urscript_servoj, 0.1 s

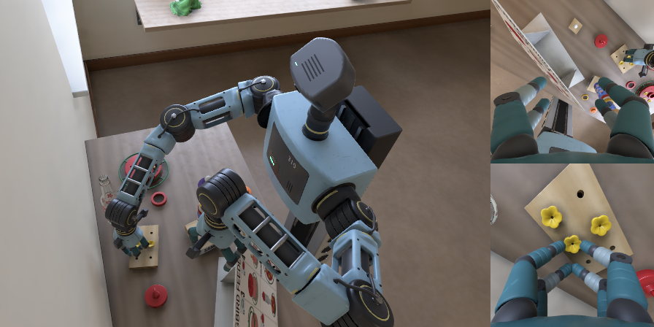R joints 76 13 -105 55 -91 68 96, 557 -95 33, 0 0 -100, -62 79 0, 18, tips 19 -16 130, 19 18 131, -19 5 127, -19 -6 127. L joints 125 50 -93 113 -60 102 7, 381 170 409, 0 0 -100, 52 -86 0, 72, tips 19 44 131, 19 -44 131, -19 -44 131, -19 44 131. Torso joints 693. Base. Camera 539 503 1162, -32 -55 -77, -91 40 10
servoj([1.3334, 0.2249, -1.8298, 0.9625, -1.5907, 1.1852, 1.6757]) # right
rq_move(213) # right
set_thumb([0.019, -0.016, 0.130]) # right
set_index([0.019, 0.018, 0.131]) # right
set_middle([-0.019, 0.005, 0.127]) # right
set_ring([-0.019, -0.006, 0.127]) # right
servoj([2.1775, 0.8718, -1.6316, 1.9740, -1.0486, 1.7797, 0.1177]) # left
rq_move(91) # left
set_thumb([0.019, 0.044, 0.131]) # left
set_index([0.019, -0.044, 0.131]) # left
set_middle([-0.019, -0.044, 0.131]) # left
set_ring([-0.019, 0.044, 0.131]) # left
set_torso([0.693])
set_base([0.000, 0.000, 0.0000])

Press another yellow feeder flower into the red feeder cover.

servoj([1.3933, 0.2740, -1.8169, 1.0613, -1.5820, 1.2322, 1.7146]) # right
rq_move(247) # right
set_thumb([0.019, -0.001, 0.125]) # right
set_index([0.019, -0.006, 0.121]) # right
set_middle([-0.019, -0.005, 0.121]) # right
set_ring([-0.019, 0.005, 0.122]) # right
set_thumb([0.018, 0.044, 0.131]) # left
